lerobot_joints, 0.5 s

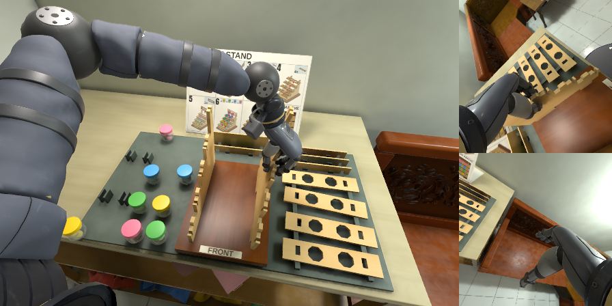R joints 39 118 -22 115 110 -62 14, 399 -457 1147, 0 0 -100, 100 0 0, 96, tips 15 -12 123, 21 106 124, 4 106 125, -13 107 122, -28 104 102. L joints 109 31 -115 99 -65 53 154, 492 68 948, -4 24 -97, -10 96 24, 4, tips 15 -37 124, 20 -56 125, 5 -55 124, -12 -53 121, -27 -52 109. Torso joints 662. Base. Head 22 46. Camera 125 30 1374, 64 26 -72, 38 -93 0
{"right_j1.pos": 39.0, "right_j2.pos": 117.6, "right_j3.pos": -21.8, "right_j4.pos": 114.7, "right_j5.pos": 109.5, "right_j6.pos": -62.5, "right_j7.pos": 14.0, "right_grip.pos": 100, "right_thumb_x.pos": 14.9, "right_thumb_y.pos": -12.0, "right_thumb_z.pos": 123.1, "right_index_x.pos": 21.1, "right_index_y.pos": 105.6, "right_index_z.pos": 124.2, "right_middle_x.pos": 3.9, "right_middle_y.pos": 106.3, "right_middle_z.pos": 125.3, "right_ring_x.pos": -12.5, "right_ring_y.pos": 106.7, "right_ring_z.pos": 121.6, "right_little_x.pos": -28.2, "right_little_y.pos": 104.4, "right_little_z.pos": 102.2, "left_j1.pos": 108.6, "left_j2.pos": 30.9, "left_j3.pos": -114.7, "left_j4.pos": 99.0, "left_j5.pos": -64.9, "left_j6.pos": 52.6, "left_j7.pos": 153.7, "left_grip.pos": 4, "left_thumb_x.pos": 14.9, "left_thumb_y.pos": -36.5, "left_thumb_z.pos": 124.0, "left_index_x.pos": 19.8, "left_index_y.pos": -55.9, "left_index_z.pos": 125.0, "left_middle_x.pos": 4.7, "left_middle_y.pos": -55.1, "left_middle_z.pos": 124.2, "left_ring_x.pos": -12.2, "left_ring_y.pos": -53.5, "left_ring_z.pos": 121.3, "left_little_x.pos": -27.5, "left_little_y.pos": -52.3, "left_little_z.pos": 108.9, "t1.pos": 661.5, "forward.pos": 0.0, "left.pos": 0.0, "turn_left.pos": 0.0, "pan.pos": 22.1, "tilt.pos": 46.0}

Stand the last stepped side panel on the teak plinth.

{"right_j1.pos": 39.0, "right_j2.pos": 117.6, "right_j3.pos": -21.6, "right_j4.pos": 114.7, "right_j5.pos": 109.6, "right_j6.pos": -62.6, "right_j7.pos": 14.0, "right_grip.pos": 100, "right_thumb_x.pos": 14.9, "right_thumb_y.pos": -12.0, "right_thumb_z.pos": 123.1, "right_index_x.pos": 21.1, "right_index_y.pos": 105.6, "right_index_z.pos": 124.3, "right_middle_x.pos": 3.9, "right_middle_y.pos": 106.3, "right_middle_z.pos": 125.3, "right_ring_x.pos": -12.6, "right_ring_y.pos": 106.7, "right_ring_z.pos": 121.6, "right_little_x.pos": -28.2, "right_little_y.pos": 104.3, "right_little_z.pos": 102.2, "left_j1.pos": 109.1, "left_j2.pos": 29.7, "left_j3.pos": -116.5, "left_j4.pos": 98.5, "left_j5.pos": -64.5, "left_j6.pos": 51.2, "left_j7.pos": 154.8, "left_grip.pos": 0, "left_thumb_x.pos": 14.5, "left_thumb_y.pos": -53.9, "left_thumb_z.pos": 117.6, "left_index_x.pos": 19.7, "left_index_y.pos": -44.3, "left_index_z.pos": 120.3, "left_middle_x.pos": 4.1, "left_middle_y.pos": -51.5, "left_middle_z.pos": 122.7, "left_ring_x.pos": -12.3, "left_ring_y.pos": -52.2, "left_ring_z.pos": 120.9, "left_little_x.pos": -27.0, "left_little_y.pos": -51.7, "left_little_z.pos": 108.5, "t1.pos": 661.0, "forward.pos": 0.0, "left.pos": 0.0, "turn_left.pos": 0.0, "pan.pos": 22.0, "tilt.pos": 46.0}
